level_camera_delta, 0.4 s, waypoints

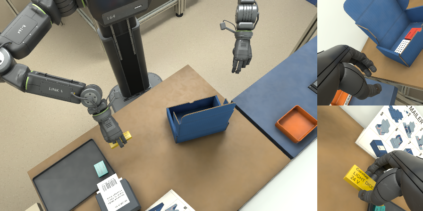R -193 821 306, 6 99 -9, 51 -11 -85, 25, tips 13 21 104, 19 58 105, 5 58 105, -8 36 47, -18 35 43. L 259 778 583, -2 99 -17, 9 17 98, 22, tips 13 -22 104, 20 -57 105, 6 -57 106, -8 -34 55, -18 -33 50. Base. Camera 938, -5 88 47, 100 6 0

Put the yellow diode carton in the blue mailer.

R625494611498488498485t502520494i499489497m499489497r500500500l500500500 L500500500500500500501t500500501i500500500m500500500r500500500l500500500 B500500500
